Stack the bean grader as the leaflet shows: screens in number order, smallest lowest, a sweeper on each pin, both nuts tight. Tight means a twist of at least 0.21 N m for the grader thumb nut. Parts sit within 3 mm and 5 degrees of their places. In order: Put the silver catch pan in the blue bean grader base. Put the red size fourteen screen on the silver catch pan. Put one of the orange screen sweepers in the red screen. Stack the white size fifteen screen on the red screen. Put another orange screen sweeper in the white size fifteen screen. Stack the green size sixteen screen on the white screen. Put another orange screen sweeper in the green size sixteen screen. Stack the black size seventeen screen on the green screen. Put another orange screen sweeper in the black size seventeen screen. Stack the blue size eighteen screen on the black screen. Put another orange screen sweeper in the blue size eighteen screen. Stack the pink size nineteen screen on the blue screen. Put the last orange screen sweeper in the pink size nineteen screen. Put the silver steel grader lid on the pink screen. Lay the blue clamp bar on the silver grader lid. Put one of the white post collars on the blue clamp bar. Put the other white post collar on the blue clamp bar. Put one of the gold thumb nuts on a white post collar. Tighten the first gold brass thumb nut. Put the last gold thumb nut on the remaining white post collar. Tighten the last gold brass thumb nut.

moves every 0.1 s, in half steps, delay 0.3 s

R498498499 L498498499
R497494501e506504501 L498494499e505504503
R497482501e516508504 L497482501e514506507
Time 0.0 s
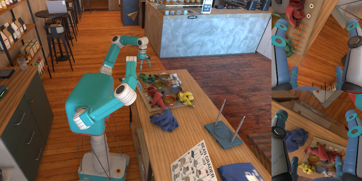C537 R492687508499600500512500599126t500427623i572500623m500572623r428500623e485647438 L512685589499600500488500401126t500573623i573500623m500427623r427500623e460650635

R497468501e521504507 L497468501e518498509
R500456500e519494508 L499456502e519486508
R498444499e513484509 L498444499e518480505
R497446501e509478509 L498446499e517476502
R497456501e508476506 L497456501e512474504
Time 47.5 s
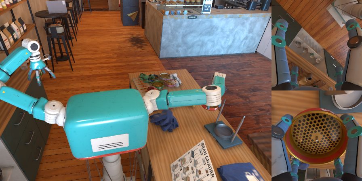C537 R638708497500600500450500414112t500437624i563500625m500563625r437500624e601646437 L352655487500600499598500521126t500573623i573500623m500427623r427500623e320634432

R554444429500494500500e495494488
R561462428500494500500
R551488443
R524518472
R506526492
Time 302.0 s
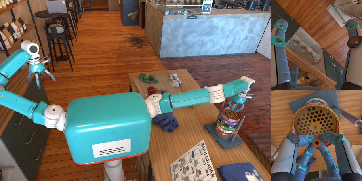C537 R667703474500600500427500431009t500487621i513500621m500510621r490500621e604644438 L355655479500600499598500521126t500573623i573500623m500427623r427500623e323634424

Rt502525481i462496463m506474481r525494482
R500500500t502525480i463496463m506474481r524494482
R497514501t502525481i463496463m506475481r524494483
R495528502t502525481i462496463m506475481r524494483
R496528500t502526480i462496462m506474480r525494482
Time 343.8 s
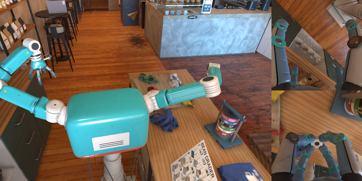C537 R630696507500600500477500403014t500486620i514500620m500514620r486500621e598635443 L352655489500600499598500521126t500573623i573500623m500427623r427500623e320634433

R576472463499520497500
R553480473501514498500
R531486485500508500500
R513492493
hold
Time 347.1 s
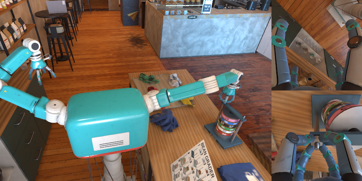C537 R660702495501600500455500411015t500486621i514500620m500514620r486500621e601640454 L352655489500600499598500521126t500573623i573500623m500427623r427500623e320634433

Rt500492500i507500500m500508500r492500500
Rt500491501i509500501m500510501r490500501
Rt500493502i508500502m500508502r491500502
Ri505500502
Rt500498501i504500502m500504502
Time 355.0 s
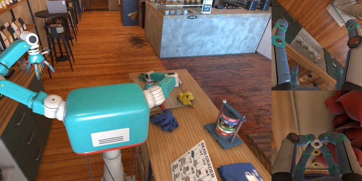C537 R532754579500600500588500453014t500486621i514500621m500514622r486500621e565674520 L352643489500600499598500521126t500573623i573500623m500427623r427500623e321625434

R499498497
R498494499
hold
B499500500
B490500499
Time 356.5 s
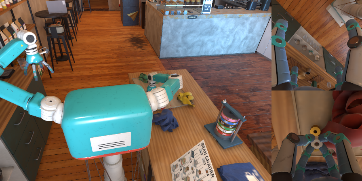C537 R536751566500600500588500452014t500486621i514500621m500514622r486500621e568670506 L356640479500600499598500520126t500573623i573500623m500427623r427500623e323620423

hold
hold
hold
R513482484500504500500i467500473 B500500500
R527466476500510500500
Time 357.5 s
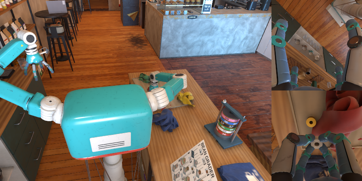C537 R542744560500600500584500445014t500486621i514500621m500514622r486500621e577665501 L356640478500600499598500520126t500573623i573500623m500427623r427500623e323620423

R571434443499526502500
R576438443498526499500
R579442445498526499500
R580444447499526502500
R580446447499526502500
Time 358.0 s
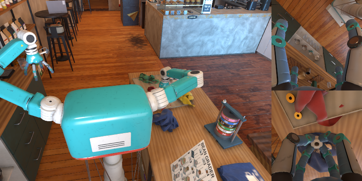C537 R560725544499600501568501427014t500486621i514500621m500514622r486500621e595649484 L356640478500600499598500520126t500573623i573500623m500427623r427500623e323620423

R581448446498526499500
R584448445498524499500
R584450445500524500500
R583454442500526500500
R584456440499526502500
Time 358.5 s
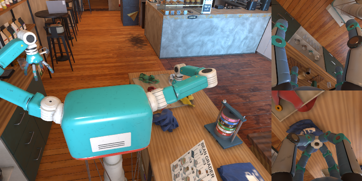C537 R582710529500600500548500412014t500486621i514500621m500514621r486500621e603634463 L356640478500600499598500520126t500573623i573500623m500427623r427500623e323620423

R584458440499524502500
R584460440498524499500e491472443
R584460440498526499500
R585462438500526500500
R587468435500526500500
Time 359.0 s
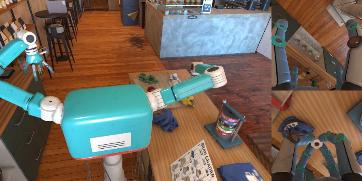C537 R605698513499600500526501403014t500486621i514500621m500514621r486500621e602621444 L356640478500600499598500520126t500573623i573500623m500427623r427500623e323620423

R585474434500526500500
R584480431498524499500
R585486429498524499500
R583490429500526500500e500504482
R581492428500526500500
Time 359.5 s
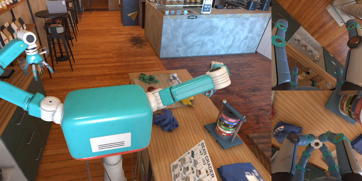C537 R628689495500600500501500400014t500486621i514500621m500514621r486500621e599615432 L356640478500600499598500520126t500573623i573500623m500427623r427500623e323620423

R580494425500528500500
R578496421500526500500
R574498419500522500500
R573500418498522499500
R566502422498522499500
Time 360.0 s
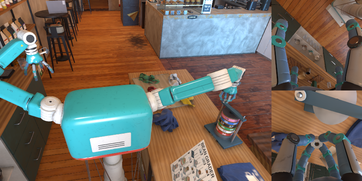C537 R651686475499600500476500403014t500486621i514500621m500514621r486500621e599616428 L356640478500600499598500520126t500573623i573500623m500427623r427500623e323620423

R550502440500518500500
R533502459501512498500
R516500479
R506498494498502499500
hold
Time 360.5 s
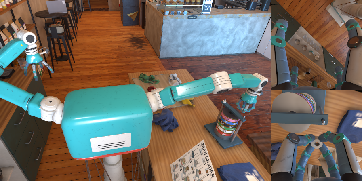C537 R669687454499600500457500410014t500486621i514500621m500514621r486500621e602621431 L356640478500600499598500520126t500573623i573500623m500427623r427500623e323620423

hold
R508510502
R515524506
R516532508502500501500i467500474
R514534507
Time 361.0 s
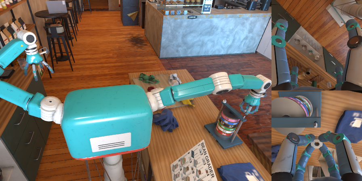C537 R671687451500600500455500411014t500486621i514500621m500514621r486500621e603623432 L356640478500600499598500520126t500573623i573500623m500427623r427500623e323620423

R507526504
R502516501
R498512499e501506494
R500510500
hold
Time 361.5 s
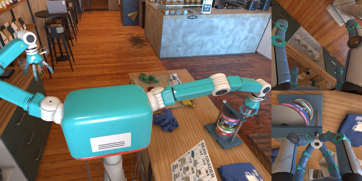C537 R675695453500600500454500411014t500486621i514500621m500514621r486500621e605629438 L356640478500600499598500520126t500573623i573500623m500427623r427500623e323620423

hold
hold
hold
hold
R501512498
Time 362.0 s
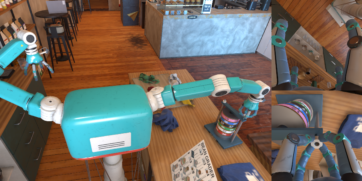C537 R674697453500600500455500411014t500486621i514500621m500514621r486500621e605630438 L356640478500600499598500520126t500573623i573500623m500427623r427500623e323620423

R501526498
R500524500
R500516500
hold
hold
R501502498
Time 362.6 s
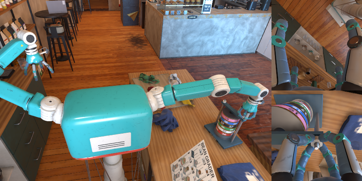C537 R674702453500600500455500411014t500486621i514500621m500514621r486500621e606631439 L356640478500600499598500520126t500573623i573500623m500427623r427500623e323620423

Rm499464468r536500469
hold
Rt500521487i473500482m499470478r529500479
Rt500507496i490500495m500488494r511500494
Rt500499500i501500500m500501500r499500500
Rt500498500i502500500m500502500r498500500
Rt500497500i503500500m500503500r498500500
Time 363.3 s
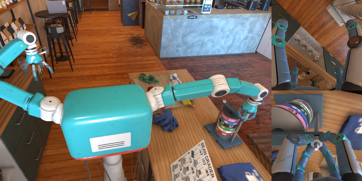C537 R674702453500600500455500411014t500486621i514500621m500514621r486500621e606631439 L356640478501600499598500520126t500573623i573500623m500427623r427500623e323620423

Rt500496500i503500500m500504500r497500500
Rt500488501i512500501m500513501r489500501
Rt500486502i515500502m500515502r486500502
Rt500485502i516500502m500515502r485500502
Rt500493501i507500501m500506501r487500501
R498498504t500500501i500500501m500500501r488500501
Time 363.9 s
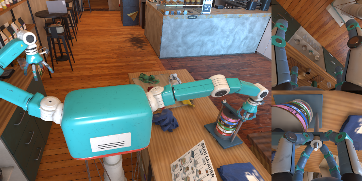C537 R674702453500600500454500411025t500481621i519500621m500519621r481500621e606631439 L356640478500600499598500520126t500573623i573500623m500427623r427500623e323620423

R498482504t500503500i497500500m500497500r495500501
R492466502t500503500r503500501
R474468515500498500500r506500501
R455476533r505500500
R445482543500496500500
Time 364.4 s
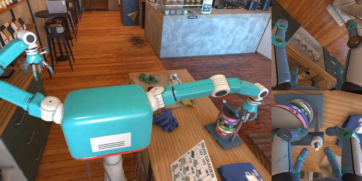C537 R674701453500600500455500411047t500469623i530500623m500530623r465500623e606631438 L356640478500600499598500520126t500573623i573500623m500427623r427500623e323620423

R431490554500494500500i498500500e482466466
R417498562500494500500e484472471
R416498564500496500500
R416500564499496502500
R419502563501494503500
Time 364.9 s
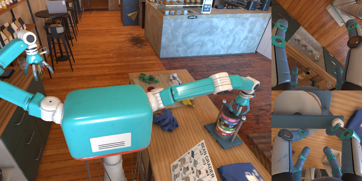C537 R662696463500600500457500410044t500471623i531500623m500529623r471500623e602621429 L356640478500600499598500520126t500573623i573500623m500427623r427500623e323620423

R417506562502492501500
R417510562500494500500
R418514561500496500500
R418520561500496500500e508508523
R419524559500496500500e510514528
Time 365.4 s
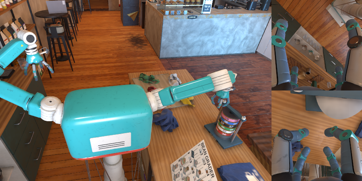C537 R639697481500600500463500407044t500471623i529500623m500529623r471500623e598615428 L356640478500600499598500520126t500573623i573500623m500427623r427500623e323620423

R418526556502496501500e511516535
R417530554499494502500
R417532554500494500500
R418534552500494500500
R417534551502494501500
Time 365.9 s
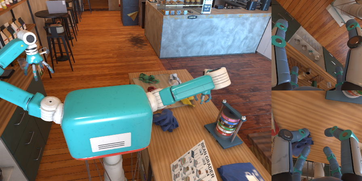C537 R616703498500600500466500406044t500471623i529500623m500529623r471500623e600617435 L356640478500600499598500520126t500573623i573500623m500427623r427500623e323620423

R417534549502494501500
R417536549500496500500
R417538549500496500500
R420542548500494500500
R420544548500494500500
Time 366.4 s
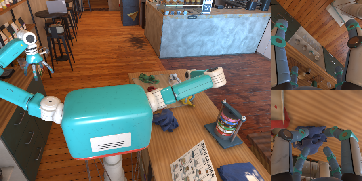C537 R593713513500600500472500404044t500471623i529500623m500529623r471500623e603625450 L356640478500600499598500520126t500573623i573500623m500427623r427500623e323619423

R421544546500494500500
R423546547503494499500
R423548547503494499500
R421548546500496500500e462552572
R421548546500496500500
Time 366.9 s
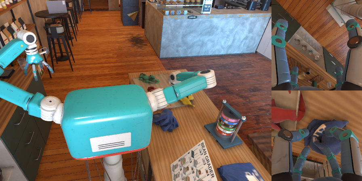C537 R571726527500600500477499403044t500471623i529500623m500529623r471500623e602641470 L356640478500600499598500520126t500573623i573500623m500427623r427500623e323619423

R421546546502494501500
R425546544502494501500
R432542539500496500500
R448530529500496500500
R467516519
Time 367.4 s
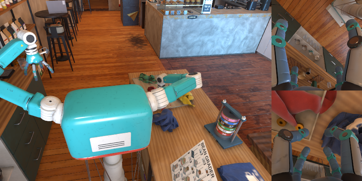C537 R549740540500600500482500402044t500471623i529500623m500529623r471500623e591656489 L356640478500600499598500520126t500573623i573500623m500427623r427500623e323619423

R486506509
R497500501
hold
hold
R504510500
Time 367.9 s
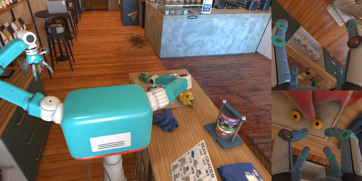C537 R537748548500600500484500401044t500471623i529500623m500529623r471500623e581664498 L356640478500600499598500520126t500573623i573500623m500427623r427500623e323619423

R510524503
R513542505
R513554505501500498500
R510554503
R504542500
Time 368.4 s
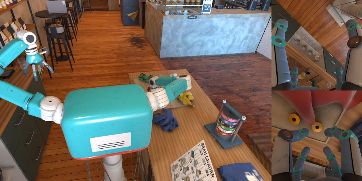C537 R538752549500600500485500401044t500471623i529500623m500529623r471500623e580666498 L356640478500600499598500520126t500573623i573500623m500427623r427500623e323619423

R501530498
R501520498
hold
R501500498
hold
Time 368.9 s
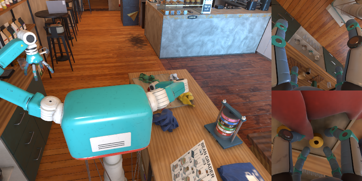C537 R540764549500600500485500401044t500471623i529500623m500529623r471500623e577673499 L356640478500600499598500520126t500573623i573500623m500427623r427500623e323619423

hold
Rt500509500i491500500m500492500r509500500
Rt500504499i495500499m500495499r505500499
Rt500515494i479500491m500479491r521500491
Rt500525486i465500478m500465478r535500478
Rt500529480i461500469m500461469r539500469
Rt500526482i465500472m500466473r536500472
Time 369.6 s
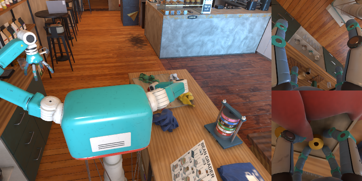C537 R540765549500600500485500401034t500476623i524500623m500524623r475500623e577674499 L356640478500600499598500520126t500573623i573500623m500427623r427500623e323619423

R500486500
R500466500
R507440495
R521416486499500502500
R540408476499502502500
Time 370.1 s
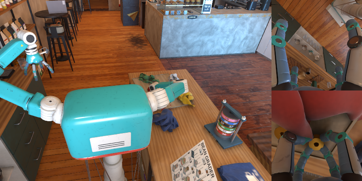C537 R540764549500600500485500401020t500482620i517500620m500516619r483500620e577674499 L356640478500600499598500520126t500573623i573500623m500427623r427500623e323619423

R558418463500504500500
R570432453500504500500
R577442448497506501500
R581448446497508501500
R582452444500506500500
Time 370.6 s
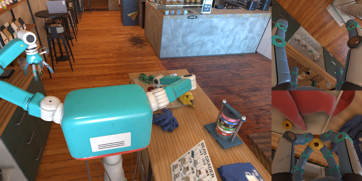C537 R548744544500600501483501401020t500482620i517500620m500516619r483500620e588660492 L356640478500600499598500520126t500573623i573500623m500427623r427500623e323619423

R582452444500506500500
R582452444500506500500
R582452444500504500500
R582452444497504501500
R581452446499506502500
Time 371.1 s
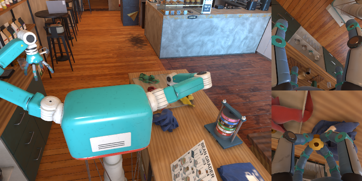C537 R570730529500600500477500403020t500482620i517500620m500516619r483500620e601644472 L356640478500600499598500520126t500573623i573500623m500427623r427500623e323619423

R580454443500506500500
R582452444498506499500
R582452444498506499500e493460437
R582452444500506500500
R581452446500506500500
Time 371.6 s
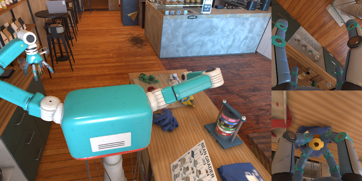C537 R593717514500600500472500404020t500482620i517500620m500516619r483500620e603627452 L356640478500600499598500520126t500573623i573500623m500427623r427500623e323619423

R582454444500506500500
R583454442500506500500
R583456442500506500500
R581460441500506500500
R582464439
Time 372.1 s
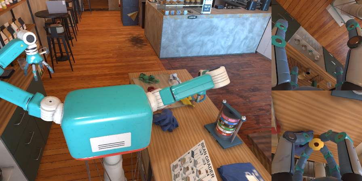C537 R615704498500600500467500406020t500482620i517500620m500516619r483500620e600617436 L356640478500600499598500520126t500573623i573500623m500427623r427500623e323620423

R583466438500504500500
R583468438500506500500e501508480
R582468435500508500500
R583472433498506499500
R581478432498506499500
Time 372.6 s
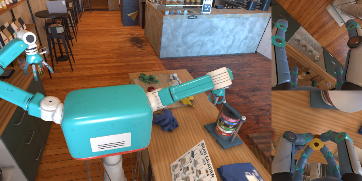C537 R638694482500600500462500407020t500482620i517500620m500516619r483500620e597614428 L356640478500600499598500520126t500573623i573500623m500427623r427500623e323620423

R578484433500506500500m500467474
R578488430500504500500
R567494438500504500500
R548496455
R529496475
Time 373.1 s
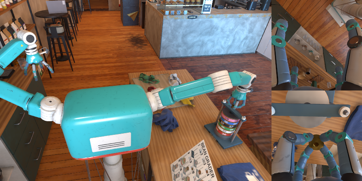C537 R660688463500600500456500410020t500482620i517500620m500516619r483500620e600618427 L356640478500600499598500520126t500573623i573500623m500427623r427500623e323620423

hold
R502498496
hold
hold
R510512503
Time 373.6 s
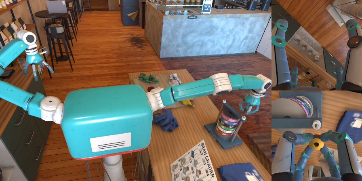C537 R672687452499600500455500411020t500482620i517500620m500516619r483500620e603624432 L356640478500600499598500520126t500573623i573500623m500427623r427500623e323620423

R518528505501500498500
R515536506
R508532502500496500500
R503520499500484500500
R501508498501474498500
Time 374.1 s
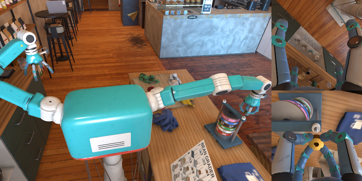C537 R673690452500600500455500411020t500482620i517500620m500516619r483500620e604626435 L356640478500600499598500520126t500573623i573500623m500427623r427500623e323620423

R501502498501468498500
R501502498500466500500
R500504500500466500500
R500504500500468500500e502508492
R501502498500474500500
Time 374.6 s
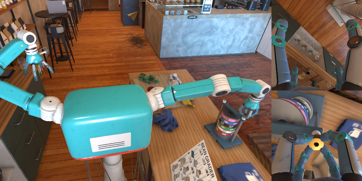C537 R675696453501600500471501404020t500482620i517500620m500516619r483500620e605629436 L356640478500600499598500520126t500573623i573500623m500427623r427500623e323620423

R501502498500484500500
R501506498500492500500t500526482m500467475r535500471
R501510498
hold
hold
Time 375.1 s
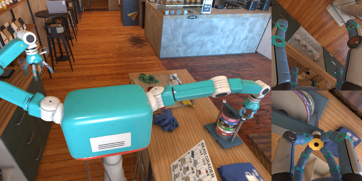C537 R675697453500600500497500400020t500482620i516500620m500516619r483500620e605630436 L356640478500600499598500520126t500573623i573500623m500427623r427500623e323619423

hold
hold
R501502498498546499500
R501502498498592499500
R504502497499610502500
R504502497499612502500
